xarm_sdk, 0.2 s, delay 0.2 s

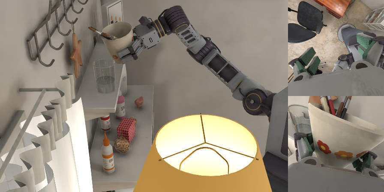R 493 -579 394, 79 -48 -38, -46 -87 16, 98. L 334 254 376, 0 0 -100, 0 -100 0, 112. Camera 1270 422 934, -57 -65 -50, -73 68 -4
right.set_servo_cartesian([493.4, -579.3, 394.1, 156.9, -65.8, -6.4])
right.set_gripper_position(746)
left.set_servo_cartesian([334.2, 254.1, 375.9, -180.0, 0.1, 0.0])
left.set_gripper_position(850)

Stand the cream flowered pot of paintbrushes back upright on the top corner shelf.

right.set_servo_cartesian([486.8, -625.3, 387.6, 162.1, -73.0, -14.6])
right.set_gripper_position(606)
left.set_servo_cartesian([334.0, 254.5, 375.9, -180.0, 0.0, 0.0])
